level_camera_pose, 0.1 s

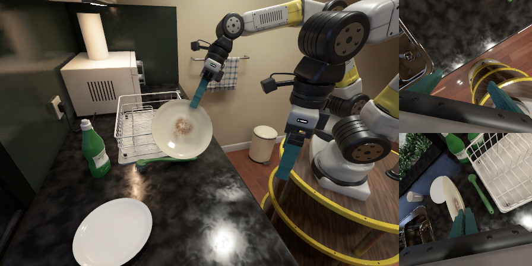R -11 262 579, -41 84 -36, -5 37 93, 4. L 218 290 343, 0 100 0, 46 0 89, 110. Camera 523, 2 55 84, 100 -3 0
R497565395459584464495537593004 L554572336500600500546500589110

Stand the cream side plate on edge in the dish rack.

R489558403452584474495527596000
